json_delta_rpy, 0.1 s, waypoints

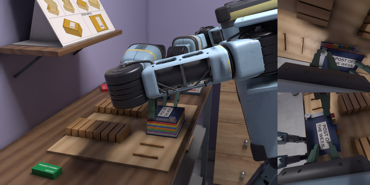R 337 -69 929, 0 58 -82, 100 1 0, 32. L 368 62 937, 0 0 -100, 3 -100 0, 22. Base. Camera 73 1080 1357, 31 -90 -31, -95 -32 0

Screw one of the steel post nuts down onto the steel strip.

{"right": {"position": {"x": 0.1, "y": 0.2, "z": -2.6}, "rotation": {"roll": -0.3, "pitch": 0.0, "yaw": -0.1}}, "left": {"position": {"x": 0.4, "y": -0.6, "z": -0.1}, "rotation": {"roll": 0.0, "pitch": 0.0, "yaw": -29.2}, "grip": 0.12}, "base": {"forward": -0.4, "left": -0.4, "turn_left": 0.0}}
